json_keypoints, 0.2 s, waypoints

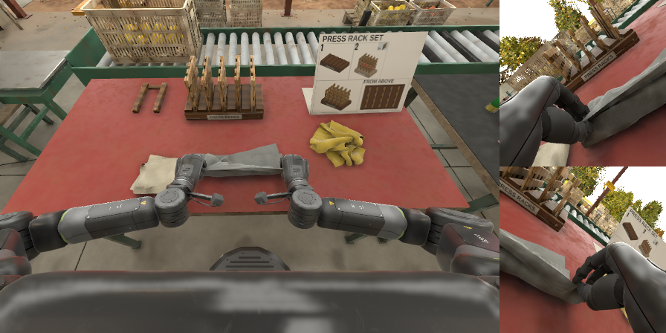R 404 -119 857, 47 -2 -88, 88 -3 47, 0, tips 13 49 120, 24 55 125, 1 57 125, -13 51 122, -28 53 109. L 405 162 857, 47 -1 -88, -88 4 -47, 0, tips 16 -38 125, 22 -53 126, 5 -52 127, -13 -48 122, -28 -49 109. Base. Head 0 57. Camera 67 1 1415, 53 0 -85, 0 -100 0
{"right": {"points": [347.7, -116.3, 963.0, 395.2, -118.4, 852.4, 412.9, -118.9, 861.8], "thumb": [13.1, 49.5, 120.5], "index": [23.7, 55.1, 124.6], "middle": [1.3, 56.8, 125.4], "ring": [-12.6, 51.1, 121.6], "little": [-28.0, 52.6, 109.1]}, "left": {"points": [348.8, 163.3, 962.8, 396.2, 162.5, 852.1, 413.9, 161.8, 861.5], "thumb": [15.6, -37.6, 125.5], "index": [22.0, -52.7, 126.4], "middle": [4.5, -51.8, 126.6], "ring": [-13.3, -48.2, 122.1], "little": [-27.7, -48.9, 109.5]}, "base": [0.0, 0.0, 0.000], "head": [0.001, 1.002]}

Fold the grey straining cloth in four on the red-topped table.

{"right": {"points": [321.4, -116.7, 944.4, 377.0, -118.7, 837.6, 393.9, -119.2, 848.2], "thumb": [20.6, 80.2, 100.2], "index": [19.1, 34.4, 114.1], "middle": [4.4, 42.7, 118.5], "ring": [-12.6, 51.7, 121.6]}, "left": {"points": [321.2, 165.7, 943.5, 377.0, 164.0, 836.8, 393.9, 163.4, 847.5], "thumb": [21.6, -86.2, 95.5], "index": [17.8, -24.6, 111.3], "middle": [5.1, -35.5, 117.4], "ring": [-12.9, -46.7, 121.4], "little": [-27.8, -48.8, 109.5]}, "head": [0.004, 1.001]}
